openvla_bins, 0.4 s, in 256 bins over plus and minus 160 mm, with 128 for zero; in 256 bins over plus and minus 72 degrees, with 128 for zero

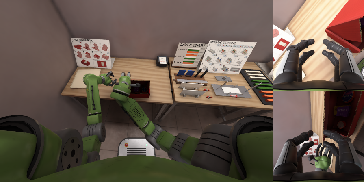R -66 -83 642, 2 -38 92, 0 93 38, 26, tips 18 -21 147, 18 21 147, -18 20 146, -18 -21 147. L -206 -104 799, 29 -15 94, 60 80 -6, 21, tips 19 19 147, 18 -19 147, -18 -19 147, -18 19 147. Base. Head 0 57. Camera 779, 0 -54 -84

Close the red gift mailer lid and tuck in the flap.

126 127 128 128 128 128 53 128 128 128 128 128 128 128 128 128 128 128 128 142 96 155 93 137 77 44 128 128 128 128 128 128 128 128 128 128 128 128 128 128 128 128 128
